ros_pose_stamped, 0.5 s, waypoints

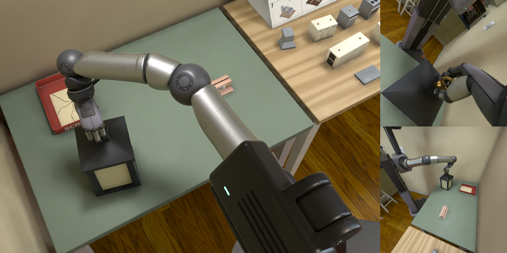R 503 -326 1053, 4 -8 -100, -48 87 -9, 19, tips 11 25 104, 18 56 105, 4 57 105, -11 52 102. Base. Camera 155 174 2002, 11 -50 -86, -98 -19 -1
pose: {position: {x: 0.5031, y: -0.3255, z: 1.0529}, orientation: {x: -0.249, y: 0.967, z: -0.045, w: 0.009}}
gripper: {position: 0.0192}
thumb: {thumb_x: 0.0114, thumb_y: 0.0246, thumb_z: 0.1036}
index: {index_x: 0.0178, index_y: 0.0562, index_z: 0.1048}
middle: {middle_x: 0.0035, middle_y: 0.0566, middle_z: 0.1046}
ring: {ring_x: -0.0106, ring_y: 0.0524, ring_z: 0.1024}
base: {forward: 0.0000, left: 0.0000, turn_left: 0.000}

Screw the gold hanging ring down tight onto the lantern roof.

pose: {position: {x: 0.5025, y: -0.3245, z: 1.0522}, orientation: {x: 0.337, y: 0.940, z: -0.046, w: -0.018}}
gripper: {position: 0.0047}
thumb: {thumb_x: 0.0164, thumb_y: 0.0496, thumb_z: 0.0936}
index: {index_x: 0.0168, index_y: 0.0422, index_z: 0.0998}
middle: {middle_x: 0.0036, middle_y: 0.0496, middle_z: 0.1016}
ring: {ring_x: -0.0106, ring_y: 0.0525, ring_z: 0.1024}
base: {forward: -0.0007, left: 0.0003, turn_left: 0.000}
